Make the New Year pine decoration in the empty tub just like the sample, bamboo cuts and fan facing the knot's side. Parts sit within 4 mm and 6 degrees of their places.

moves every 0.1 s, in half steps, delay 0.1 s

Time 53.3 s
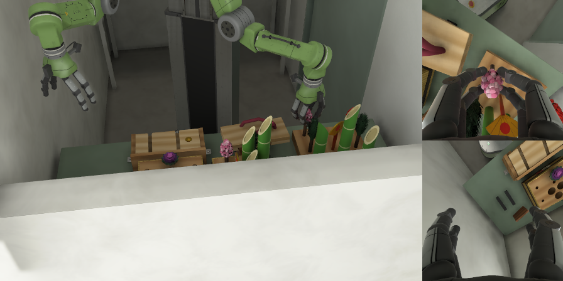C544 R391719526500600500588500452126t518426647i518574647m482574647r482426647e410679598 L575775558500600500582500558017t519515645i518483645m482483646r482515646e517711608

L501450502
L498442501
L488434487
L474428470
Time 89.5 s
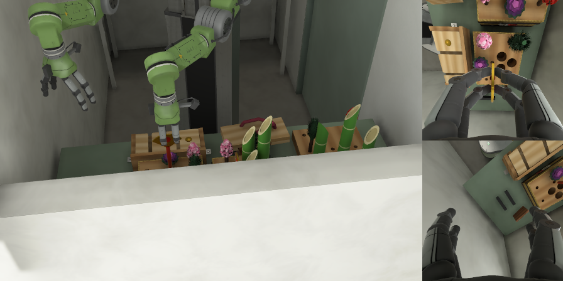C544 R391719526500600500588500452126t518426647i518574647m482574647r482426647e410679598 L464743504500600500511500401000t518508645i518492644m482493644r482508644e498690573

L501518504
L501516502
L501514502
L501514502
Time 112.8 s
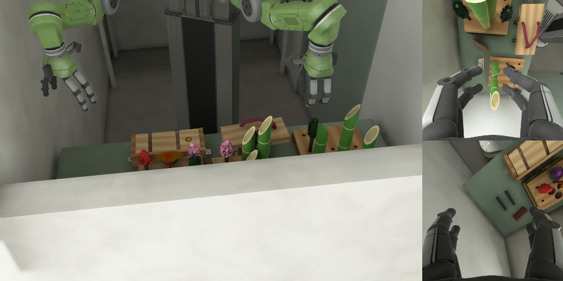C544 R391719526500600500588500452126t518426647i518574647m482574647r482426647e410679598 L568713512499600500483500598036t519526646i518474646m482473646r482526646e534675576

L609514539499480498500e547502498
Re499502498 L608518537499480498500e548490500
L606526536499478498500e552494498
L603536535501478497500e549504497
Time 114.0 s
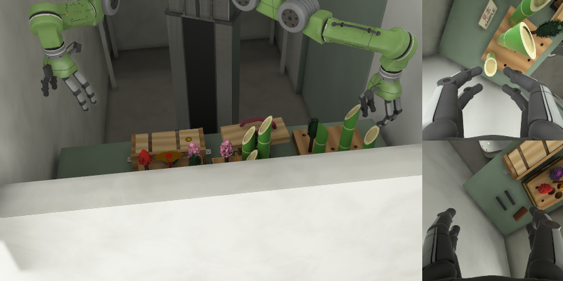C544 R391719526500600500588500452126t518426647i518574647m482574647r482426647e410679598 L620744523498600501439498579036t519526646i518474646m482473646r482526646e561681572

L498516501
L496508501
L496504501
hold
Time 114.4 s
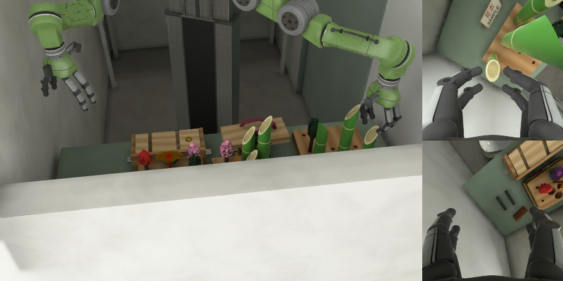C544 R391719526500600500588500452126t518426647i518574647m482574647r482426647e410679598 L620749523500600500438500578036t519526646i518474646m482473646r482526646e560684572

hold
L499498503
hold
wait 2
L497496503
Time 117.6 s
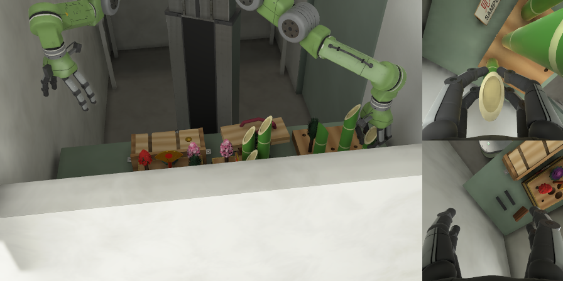C544 R391719526500600500588500452126t518426647i518574647m482574647r482426647e410679598 L619769523500600500438500578013t519514646i518485646m482486646r482513646e561689571

L499498503500492500500t500491497i500513495m500513495r500487495
L499498503500482500500
L499496503500478500500i500514495r500486495
L499496503500478500500t499490496r500486494
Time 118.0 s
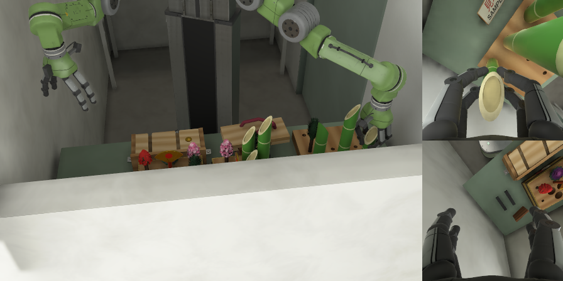C544 R391719526500600500588500452126t518426647i518574647m482574647r482426647e410679598 L619769523500600500432500573013t519514646i518485646m482486646r482513646e561689571

L499496503500480500500m500514495r500485494
L499496503500484500500t499493497i500511496m500511496r500489495
Lt500498499i500504499m500504499r500496499
L499498503t500501500i500499500m500499500r500501500
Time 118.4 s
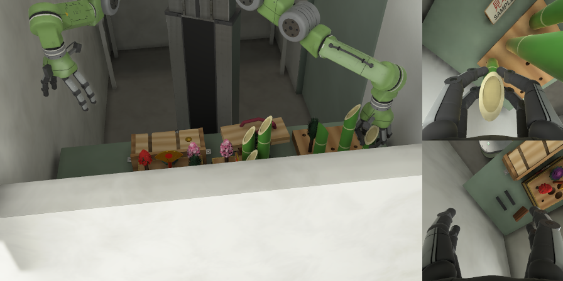C544 R391719526500600500588500452126t518426647i518574647m482574647r482426647e410679598 L619769523500600500423500564013t519514646i518485646m482486646r482513646e562688571

Lt500501500r500501500
Lt500502500i500498500m500498500r500502500
Lt500502500i500498500m500498500r500502500
Lt500503500i500497500m500497500r500503500
Lt500503500i500497500
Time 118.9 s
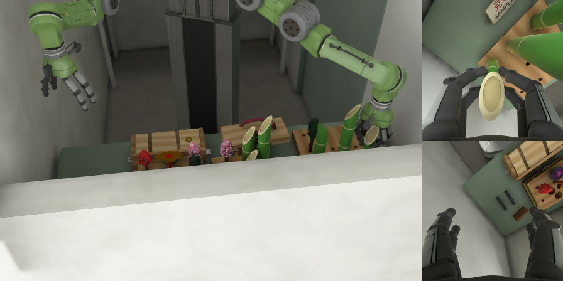C544 R391719526500600500588500452126t518426647i518574647m482574647r482426647e410679598 L619769523500600500423500564020t519518646i518482646m482482646r482517646e562688571

Lt500502500i500498500
Lr500502500
Lt500501500m500499500r500502500
L499498503500508500500t499501500m500498500
L499498503500518500500
L499498503500522500500r500501500
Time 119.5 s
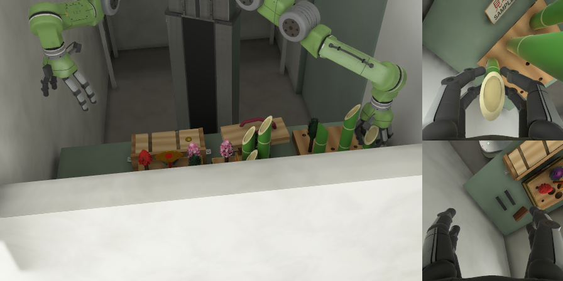C544 R391719526500600500588500452126t518426647i518574647m482574647r482426647e410679598 L619769523499600500424500565024t519520646i518480646m482480646r482520646e562688571

L499498503500522500500i500499500
L499498503499520498500
L499498503499516498500
L497498503
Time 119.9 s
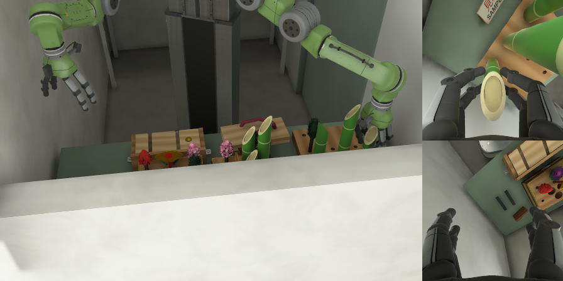C544 R391719526500600500588500452126t518426647i518574647m482574647r482426647e410679598 L619769523500600500435500576025t518520646i518479646m482479646r482521646e562689571

hold
hold
Lt500498500i500502500m500502500r500498500
Lt500496500i500504500m500504500r500496500
Li500504500r500496500
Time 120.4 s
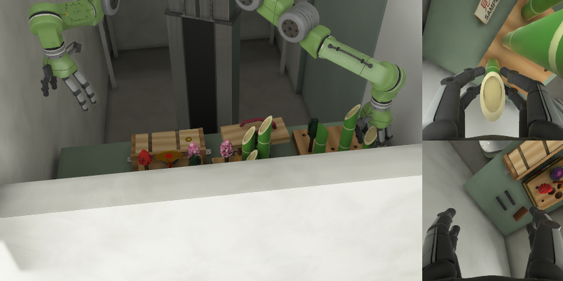C544 R391719526500600500588500452126t518426647i518574647m482574647r482426647e410679598 L619769523500600500438500578024t518519646i518480646m482480646r482520646e561689571

Lt500496500i500504500m500504500r500496500
Lt500496500i500504500m500504500r500495500
Lt500501500i500505500m500499500
Lt500499500i500501500m500501500r500499500
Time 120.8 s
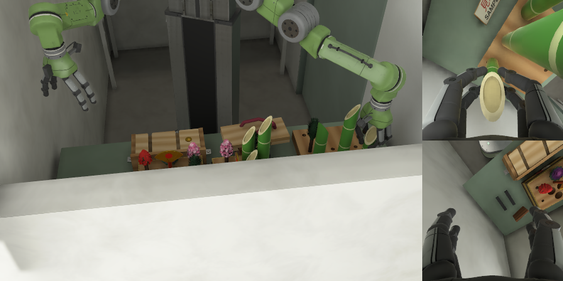C544 R391719526500600500588500452126t518426647i518574647m482574647r482426647e410679598 L619769523500600500438500578017t518516647i518483647m482483647r482516647e561689571

Lt500495498i500507497m500508497r500494497
Lt500490496i500512495m500515495r500488495
Lt500488495i500516493m500517493r500484493
Lm500515494
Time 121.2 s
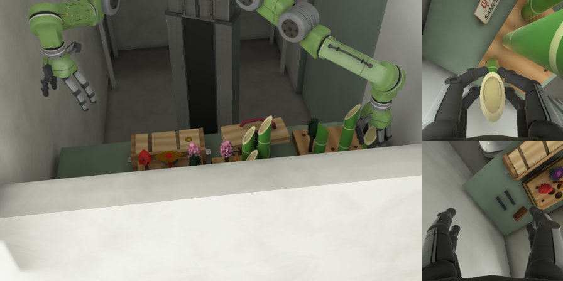C544 R391719526500600500588500452126t518426647i518574647m482574647r482426647e410679598 L619769523500600500438500578013t519514646i518485646m482485646r482514646e561689571

hold
hold
L499480503t499491497
L499462503e499496503
L499448503e497494503
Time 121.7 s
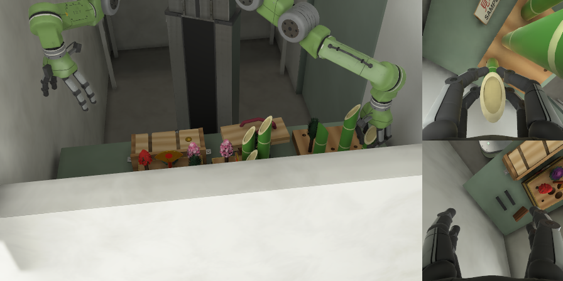C544 R391719526500600500588500452126t518426647i518574647m482574647r482426647e410679598 L619769523500600500438500578011t519513645i518486645m482486645r482514646e561689571

L498444501501502502500e500490500
L503438484500510500500e508476487
L505436463500518500500
L500434439500528500500
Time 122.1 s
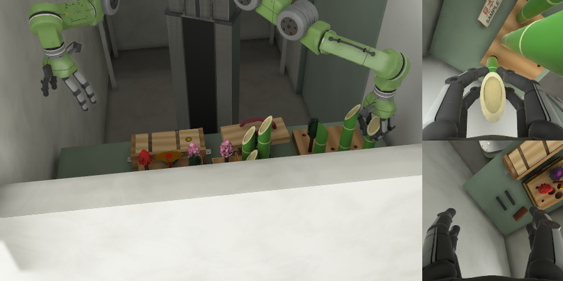C544 R391719526500600500588500452126t518426647i518574647m482574647r482426647e410679598 L619759522500600500439500579011t519513646i518486646m482486645r482514646e561687571

L489438426501536502500
L469438422500540500500
L448438428500540500500
L427440441498538501500
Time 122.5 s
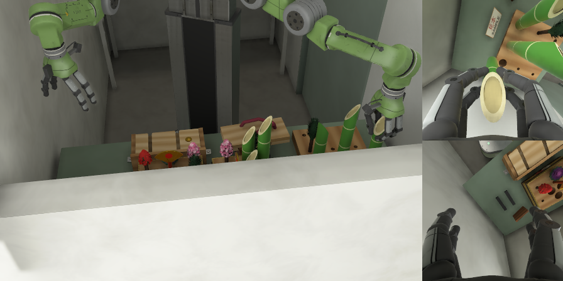C544 R391719526500600500588500452126t518426647i518574647m482574647r482426647e410679598 L618745507500600500460500592011t519513646i518486646m482486645r482514646e563677562

L414440452498538501500
L404446461500536500500
L401448466500534500500
L399452471501534502500
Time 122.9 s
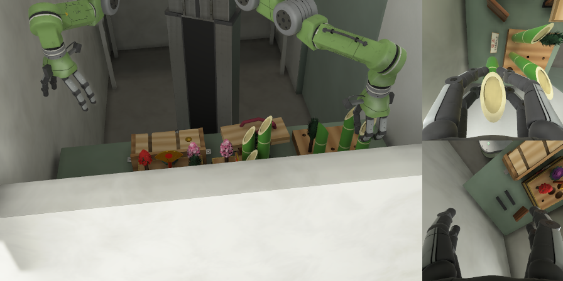C544 R391719526500600500588500452126t518426647i518574647m482574647r482426647e410679598 L603734496500600500483500599011t519513646i518486646m482486645r482514646e554675558

L397452472501534502500
L395452474501532502500
L396454476501532502500
L395454479501532502500
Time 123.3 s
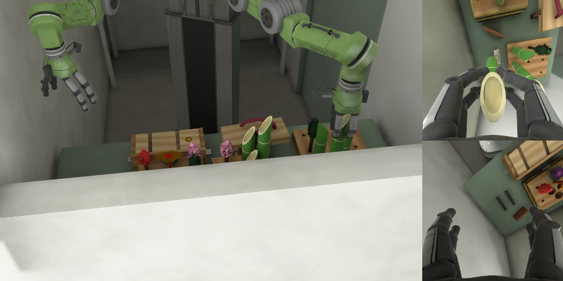C544 R391719526500600500588500452126t518426647i518574647m482574647r482426647e410679598 L580723489501600500510500599011t519513646i518486646m482486645r482514646e544673557

L393456479501532502500e455488489
L391458480501532502500
L391462480501532502500
L390466482501532502500
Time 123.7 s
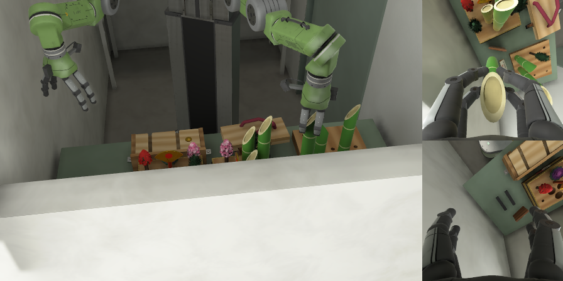C544 R391719526500600500588500452126t518426647i518574647m482574647r482426647e410679598 L558715484500600500533500594011t519513646i518486646m482486645r482514646e534670555

L390472482500534500500
L388480485500534500500
L384488486501534502500t499491496i501513495m501513495r501486494
L385500488501534502500
